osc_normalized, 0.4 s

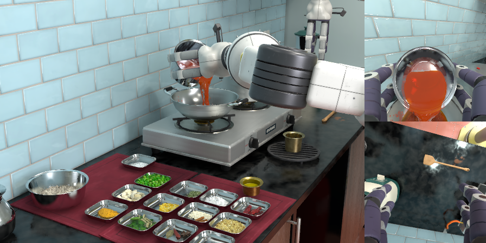R 517 -868 238, 0 0 -100, 0 100 0, 202, tips 29 -117 235, 29 116 235, -29 116 235, -29 -116 235. L 896 -187 299, 72 -65 -24, -67 -75 0, 138, tips 30 85 234, 29 -78 234, -29 -76 235, -29 74 235. Camera 390 1494 655, 29 -90 -31, -95 -31 -1

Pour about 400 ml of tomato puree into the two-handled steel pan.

[0.000, 0.000, 0.000, 0.000, 0.000, 0.000, -1.00, 0.000, 0.000, 0.000, 0.000, 0.000, 0.000, 0.000, 0.000, 0.000, 0.000, 0.000, 0.000, -0.012, 0.010, -0.004, -0.051, -0.063, -0.007, -0.22, 0.000, 0.000, 0.000, 0.000, 0.000, 0.000, 0.000, 0.000, 0.000, 0.000, 0.000, 0.000]
